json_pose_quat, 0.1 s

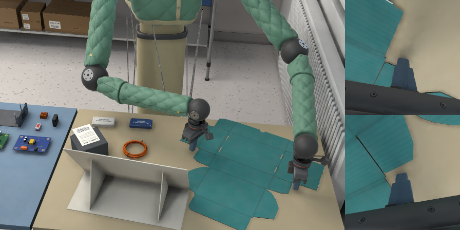R 726 76 873, -3 -5 -100, 69 -72 1, 0. L 958 451 873, 2 5 -100, 96 -29 1, 0. Base. Camera 2065 -176 2147, -77 9 -63, 9 100 4
{"right": {"position": [0.726, 0.076, 0.873], "rotation": [0.016, 0.928, 0.371, -0.023], "gripper": 0.000}, "left": {"position": [0.958, 0.451, 0.873], "rotation": [0.012, -0.802, -0.596, -0.022], "gripper": 0.000}, "base": [0.000, 0.000, 0.000]}

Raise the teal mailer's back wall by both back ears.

{"right": {"position": [0.728, 0.079, 0.862], "rotation": [0.017, 0.928, 0.371, -0.020]}, "left": {"position": [0.956, 0.449, 0.862], "rotation": [0.011, -0.804, -0.594, -0.023], "gripper": 0.001}}
